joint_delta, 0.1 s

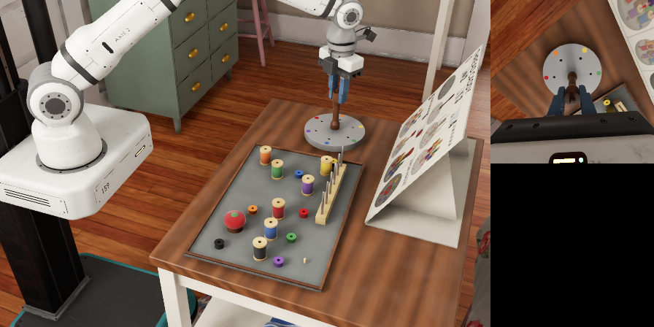R joints -36 48 69 0 63 -21, 602 397 900, 0 0 -100, 84 -54 0, 23. Torso joints 451. Base. Camera 841 -811 1595, -31 74 -60, 93 36 -3

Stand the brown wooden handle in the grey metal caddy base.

R500502497500505770491 B500500500
